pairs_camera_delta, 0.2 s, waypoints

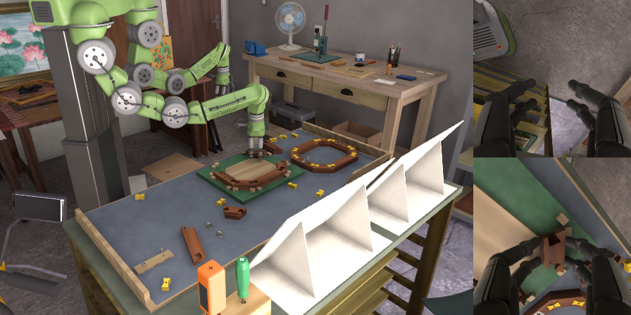R 78 -22 1561, 2 84 54, 8 -54 84, 35, tips 18 -25 146, 18 25 146, -18 25 146, -18 -26 146. L -59 -303 2010, 5 85 52, 43 -49 76, 50, tips 18 33 147, 18 -33 147, -18 -33 147, -18 33 147. Base. Camera 1633, -2 -89 -46

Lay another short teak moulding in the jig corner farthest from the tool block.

R: position x=+0 y=+1 z=+1 grip=-15 thumb thumb_x=+0 thumb_y=+7 thumb_z=-2 index index_x=+0 index_y=-10 index_z=-2 middle middle_x=+0 middle_y=-10 middle_z=-2 ring ring_x=+0 ring_y=+10 ring_z=-3 | L: position x=+0 y=+0 z=+0 grip=-1 thumb thumb_x=+0 thumb_y=+0 thumb_z=+0 index index_x=+0 index_y=+0 index_z=+0 middle middle_x=+0 middle_y=+0 middle_z=+0 ring ring_x=+0 ring_y=+0 ring_z=+0 | base forward=+0 left=+0 turn_left=+0.0
